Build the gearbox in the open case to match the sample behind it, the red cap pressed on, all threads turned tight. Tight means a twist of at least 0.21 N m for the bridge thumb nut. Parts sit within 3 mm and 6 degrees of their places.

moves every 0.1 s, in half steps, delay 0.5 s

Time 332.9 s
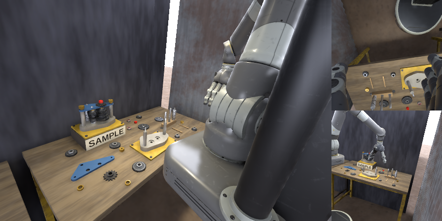C522 R583560455500600500423500436153t500408676i530590678m500590678r470590678e577443368

hold
B500500497
B500500489
B500500479
B500500469
R502500499 B500500459
B500500450
R503500500 B500500442
B500500436
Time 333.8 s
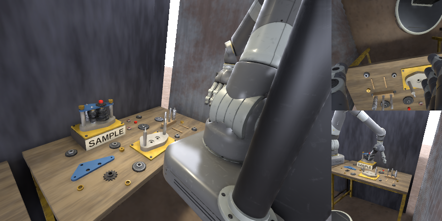C522 R587560454500600500421500439153t500408676i530590678m500590678r470590678e578443368

B500500430
B500500426
B500500424
B500500423
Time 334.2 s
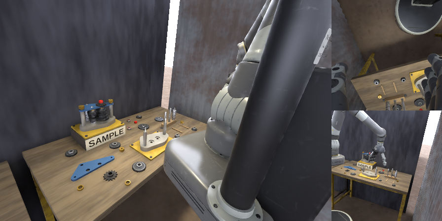C522 R606560449500600500413500451153t500408676i530590678m500590678r470590678e584443365

B500500423
B500500424
B500500427
B500500433
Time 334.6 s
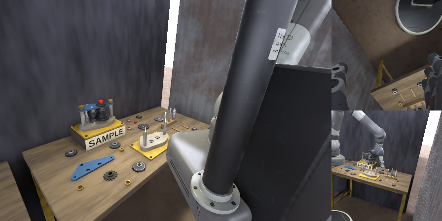C522 R632560435500600500404500472153t500408676i530590678m500590678r470590678e591443359

B500500439
B500500445
B500500453
B500500462
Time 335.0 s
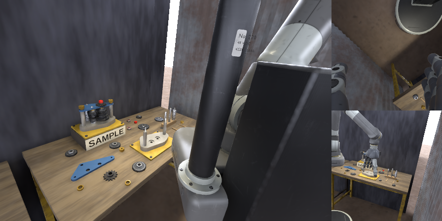C522 R655560416500600500400500495153t500408676i530590678m500590678r470590678e597443351

B500500472
R498500501 B500500483
R497500502 B500500493
B505500499
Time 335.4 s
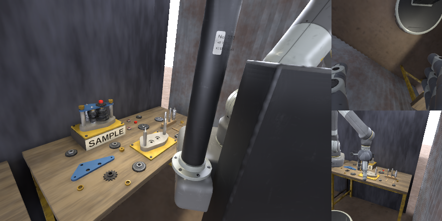C522 R668560399500600500401500513153t500408676i530590678m500590678r470590678e600443344

B515500501
B527500501
B538500500
B547500500
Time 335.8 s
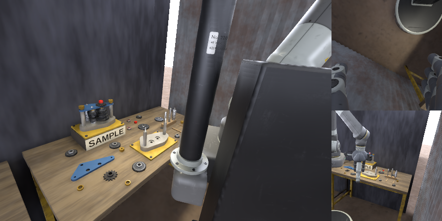C522 R672560392500600500402500519153t500408676i530590678m500590678r470590678e601443342

B553500501
B559500501
B563500500
B564500500
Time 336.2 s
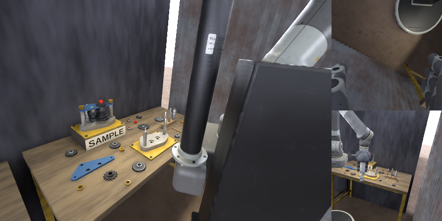C522 R674560403500600500402500518153t500408676i530590678m500590678r470590678e603443353

B563500500
B559500500
B554500500
B547500501
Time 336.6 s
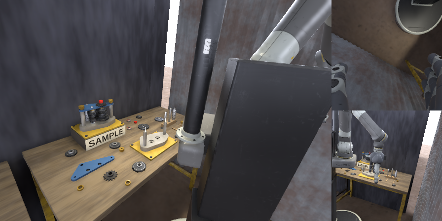C522 R678560429500600500402500518153t500408676i530590678m500590678r470590678e608443378

B538500501
B527500500
B516500500
hold
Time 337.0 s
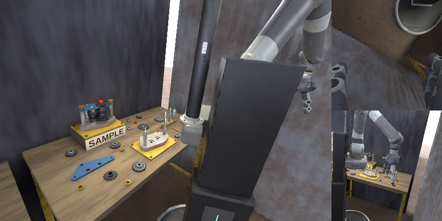C522 R683560455500600500402500518153t500408676i530590678m500590678r470590678e613443405

B500500506
B499500515
B500500524
B500500533
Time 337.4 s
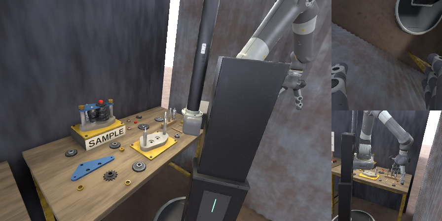C522 R685560468500600500402500518153t500408676i530590678m500590678r470590678e615443417

B500500541
R498498501 B500500549
B500500556
B500500562
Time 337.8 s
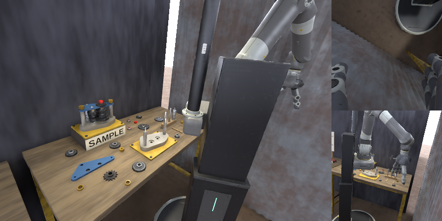C522 R683560472500600500401500514153t500408676i530590678m500590678r470590678e614443419

B500500567
B500500571
B500500575
R498500501 B500500578
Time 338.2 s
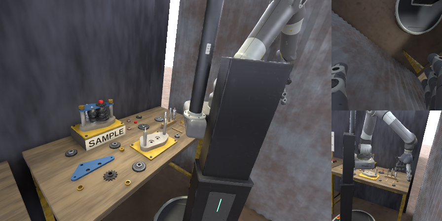C522 R671559488500600500400500499153t500408676i530590678m500590678r470590678e612443425

B500500579
B500500579
B500500579
B500500578
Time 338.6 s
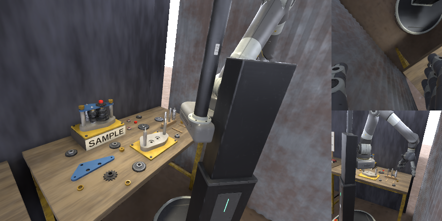C522 R651559507500600500403500478153t500408676i530590678m500590678r470590678e607443432

B500500574
B500500570
R502500499 B500500566
B500500561
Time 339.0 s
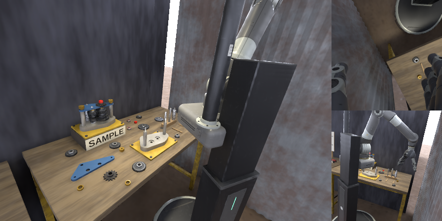C522 R624559522500600500411500454153t500408676i530590678m500590678r470590678e599443439

B500500553
B500500546
B500500539
B500500530
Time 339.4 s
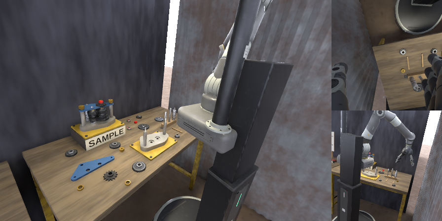C522 R596560530500600500423500436153t500408676i530590678m500590678r470590678e591443443

R502500499 B500500521
R503500500 B500500513
R503500500
hold
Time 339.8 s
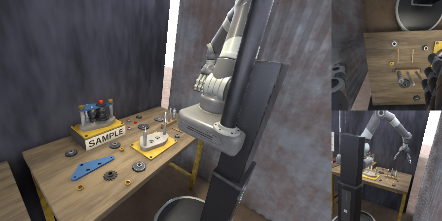C522 R578560532500600500434500425153t500408676i530590678m500590678r470590678e585443445

hold
hold
Ri500501500r500501500
Ri500508497r500508497
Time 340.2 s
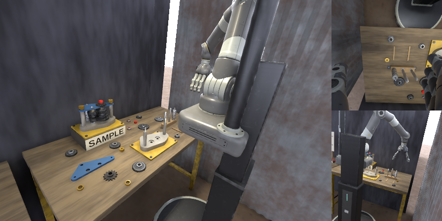C522 R572560532500600500437500422153t500408676i530590678m500590678r470590678e583443446

Ri500517491r500517491
Ri500528483r500528483
Ri500524485r500524485
Ri500518487r500518487
Ri500509492r500509492
hold
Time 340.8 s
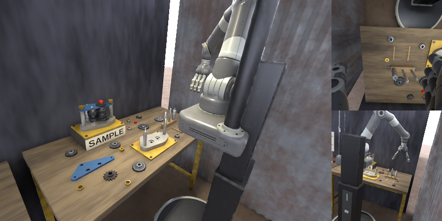C522 R573560532500600500437500422153t500408676i530594677m500590678r470594677e583443446

hold
R488490497500504500500t500506500m500494500
R475484494500508500500t500512500m500488500
R451498489500516500500m500489500
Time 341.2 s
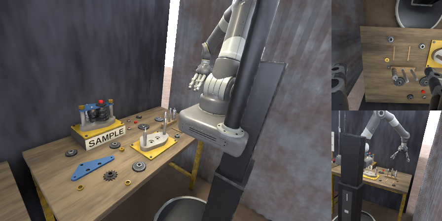C522 R573560532500600500437500422153t500407676i530621660m500590678r470621660e583443446

R432518484500522500500t500510499m500490499
R423530486500526500500t500508499m500490499
R421536482500528500500t500507500m500489500
R421538482500526500500t500507500m500488500
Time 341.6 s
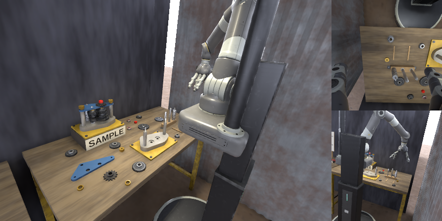C522 R571558531500600500435500424153t500410676i530624657m500587679r470624657e581442444

R421540482500526500500t500507500m500488500
R422540484501526502500t500507500m500488500
R424542483501526502500t500508500m500488500
R423542481500526503500t500508500m500488500
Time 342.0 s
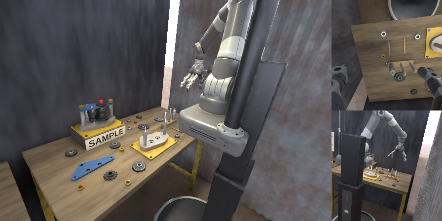C522 R556563528500600500422500437126t500423676i530624657m500572678r470624657e577442447

R422542484501526502500t500509500m500488497
R423542486500524500500t500509499m500488491
R424542483500524500500t500510499m500487485
R424542483501526502500t500510500m500489485
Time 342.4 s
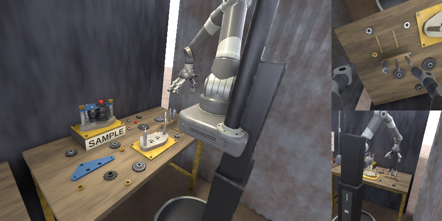C522 R538572525501600500411501454105t500430676i530624657m500558678r470625656e572445454

R424544483501526502500t500510500m500496492
R424544483501526502500t500511495m500497496e460526536
R424544483501524502500t500512490
R425542484501524502500t500512486
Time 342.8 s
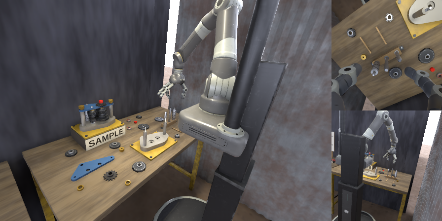C522 R521581521501600499404501473080t500440676i530624657m500542673r470625656e565449463

R424542483501526502500t500511488m500500499
R424544483501526502500t500509497i500498502m500491497r500498502
R424546483501524502500t500497503i500500501m500499500r500500501
R425544484501524502500t500499499m500501501
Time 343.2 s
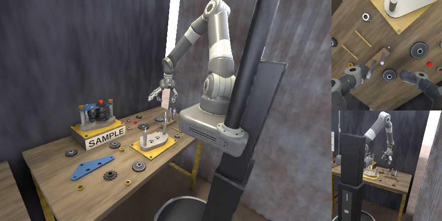C522 R504592517501600500400501494059t500452674i530624657m500534661r470625656e555455471

R427544483500526500500t500500495m500504501
R427546483500526500500t500501495
R425548482501524502500t500501497
R427548483501524502500
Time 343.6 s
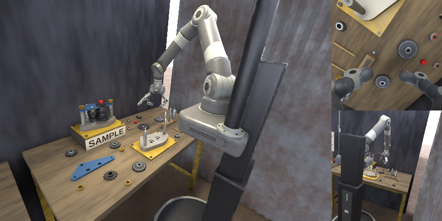C522 R487602514500600500401500514042t500465662i530624657m500530659r470624657e541462476

R428548485501524502500
R428550485501524502500
R429552484501524502500
R432554484501522502500
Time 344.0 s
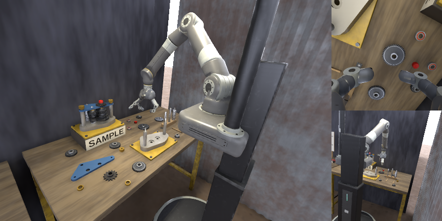C522 R470612510501600499406501534045t500464659i530625657m500533660r470625657e526471479

R440558488501520502500
R458554492501512502500
R479544496502506503500
R493522498
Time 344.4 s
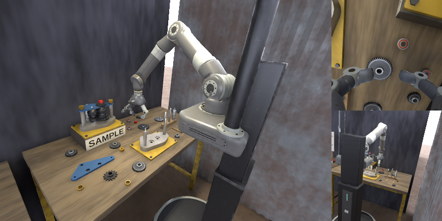C522 R454623507501600499414501551045t500464658i530624657m500533660r470624657e511482479

hold
R501500502
R501500502500500500500
hold
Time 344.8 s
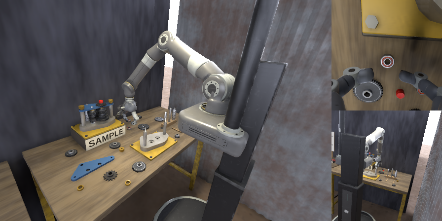C522 R442636504501600499421501562045t500464658i530624657m500533660r470624657e502493478

R500500500
R501510502
R501522502e497518510
R501526502e497520510
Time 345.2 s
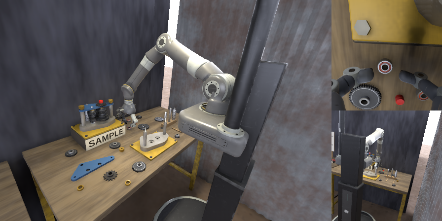C522 R442637504500600500422500562045t500464658i530624657m500533660r470624657e502494478

R501522502t500502500m500498500e496516505
R502516499t500501500m500497499
R500512500m500498500
R500508500t500502500
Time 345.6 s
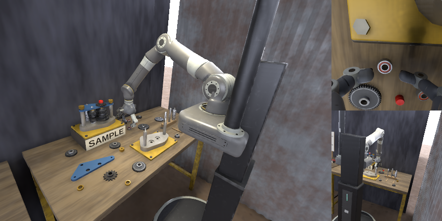C522 R442639504500600500422500562045t500464658i530624657m500533660r470624657e501496479

hold
Rt500501500
Rt500505500m500496501
Rt500506500m500495500
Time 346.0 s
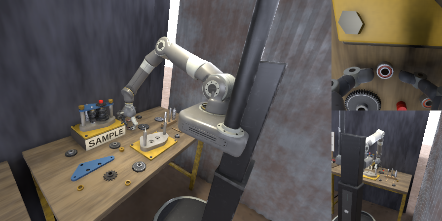C522 R442644504500600500422500562043t500465658i530624657m500531660r470624657e500499480

Rm500495500
Rt500504500m500495500
Rt500498500m500495500
Rm500495500
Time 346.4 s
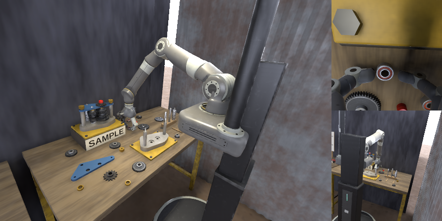C522 R442644504500600500422500562040t500467658i530624657m500530660r470624657e500499480

Rt500499500m500499500
Rt500502499m500498499
Rt500504498i500496503m500497498r500496503
Ri500494505r500494505
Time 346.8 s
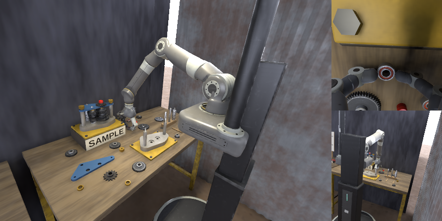C522 R442644504500600500422500562029t500472658i530624657m500524660r470624657e500499480

Rt500504499i500493506m500495499r500493506
Ri500492506m500495499r500492506
Rt500504499i500492506m500494498r500492506
R500500500t500505498i500493505m500493497r500493505
R500494500t500506498i500492505m500492497r500492505
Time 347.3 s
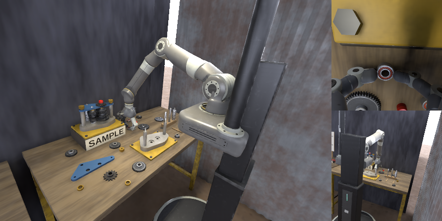C522 R442644504500600500422500562027t500471658i530621660m500522659r470621660e500499480

R503484498i500492505r500492505
R517470489i500492505r500492505
R533460477i500492505m500491496r500492505
R558458461
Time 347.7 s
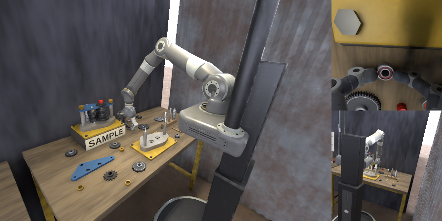C522 R442644504500600500422500562027t500472658i530612667m500522660r470612667e500499480

R580460446
R592466439
R597470436
R596474434
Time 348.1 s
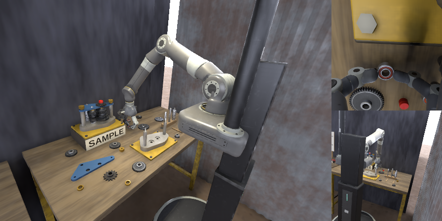C522 R446638502500600500422500562027t500472658i530603672m500522660r470603672e503492478

R595476437
R597478436
R594482435
R586490441
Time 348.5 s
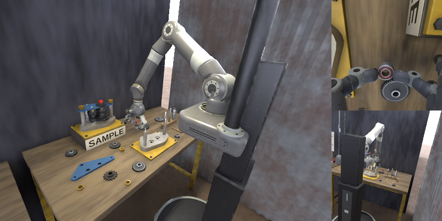C522 R465630488499600500422499562027t500472658i530600675m500522660r470600675e511475472

R573500451
R548516468
R523524485
R508518494
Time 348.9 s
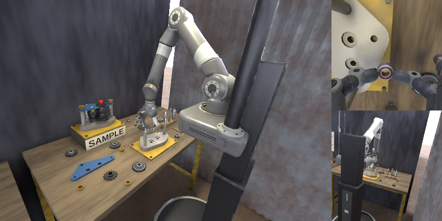C522 R487626474499600500422499562027t500472658i530600675m500522660r470600675e517463463

hold
hold
R500498500
R500502500
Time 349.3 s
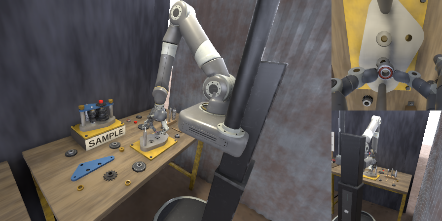C522 R498628466499600500422499562027t500472658i530600675m500522660r470600675e515462459

R503516500
R503530500
R501526502
R498516501
